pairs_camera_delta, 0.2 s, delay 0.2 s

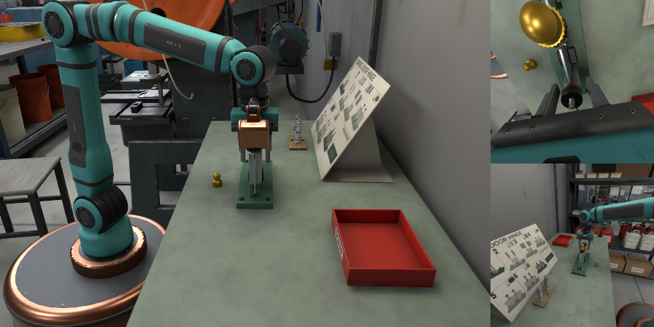R 25 -19 970, 2 91 42, 100 0 -6, 50. Camera 498, -2 -91 -42

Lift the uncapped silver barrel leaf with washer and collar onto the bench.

position x=+0 y=+1 z=+1 grip=-40
